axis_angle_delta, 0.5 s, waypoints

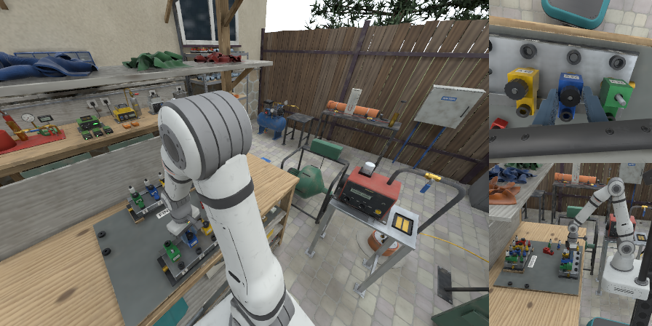R 412 56 118, 0 0 -100, -37 93 0, 35. Base. Camera -6 98 728, 65 -49 -58, -60 -80 0

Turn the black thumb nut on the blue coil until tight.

position: 0.0 0.0 0.0; rotation: 0.00 0.00 1.00 62.2
base: 0.0 0.0 0.0
